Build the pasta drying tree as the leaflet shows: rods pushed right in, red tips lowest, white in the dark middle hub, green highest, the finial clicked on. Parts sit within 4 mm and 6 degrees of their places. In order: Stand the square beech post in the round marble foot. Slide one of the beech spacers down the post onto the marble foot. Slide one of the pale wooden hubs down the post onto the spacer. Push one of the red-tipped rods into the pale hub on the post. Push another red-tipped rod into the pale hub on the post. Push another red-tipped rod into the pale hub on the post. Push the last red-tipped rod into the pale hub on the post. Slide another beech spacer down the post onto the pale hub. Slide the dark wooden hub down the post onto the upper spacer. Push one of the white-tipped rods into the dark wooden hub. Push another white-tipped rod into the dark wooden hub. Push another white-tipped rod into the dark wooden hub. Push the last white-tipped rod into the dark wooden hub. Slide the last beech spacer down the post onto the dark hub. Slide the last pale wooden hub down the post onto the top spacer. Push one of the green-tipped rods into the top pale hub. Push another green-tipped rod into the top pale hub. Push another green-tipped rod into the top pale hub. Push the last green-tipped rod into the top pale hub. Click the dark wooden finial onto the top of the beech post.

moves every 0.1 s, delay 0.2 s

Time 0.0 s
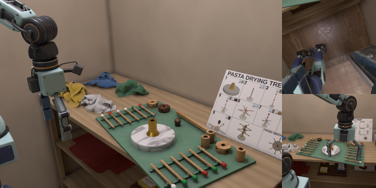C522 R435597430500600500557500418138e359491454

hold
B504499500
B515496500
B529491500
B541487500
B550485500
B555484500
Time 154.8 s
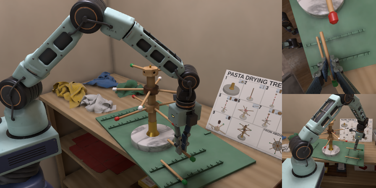C522 R528636469494599512587499548008e458516457

R495440525
R496443532
R496447537
R496450540
R494458540501500501500
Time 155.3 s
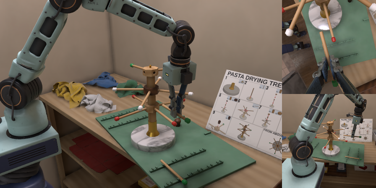C522 R525604481494599512587500548008e446506465

R494466538
R495481529
R495497517
R497503507
hold
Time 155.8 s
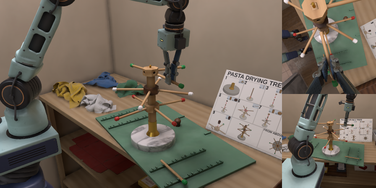C522 R522586499493599512587500549008e443503470

hold
R497499506
R494499512
R494499513500499500500
R495499510
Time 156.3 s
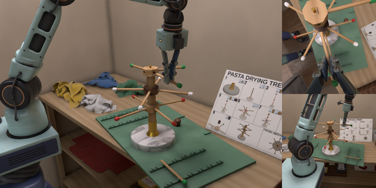C522 R521587502493599512587500548008e442503471

R495500509
R494500510
R494500510
R495500509
R497500505
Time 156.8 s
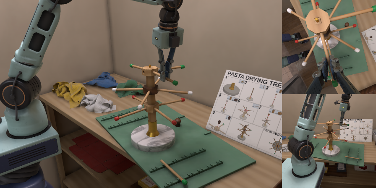C522 R518587508493599512587500549008e440502473

hold
hold
hold
R500500501500500500520
hold
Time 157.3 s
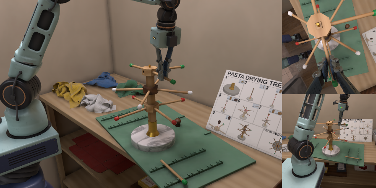C522 R517587510493599512587500549008e440502473

hold
hold
R500500499
R500494499
R501485498
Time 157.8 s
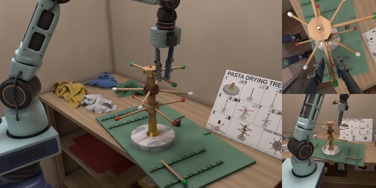C522 R517587510493599512587500549028e440502473

R501482490
R500486478498500498500
R500493463497501496500
R502499450497501495500
R506508443496500494500
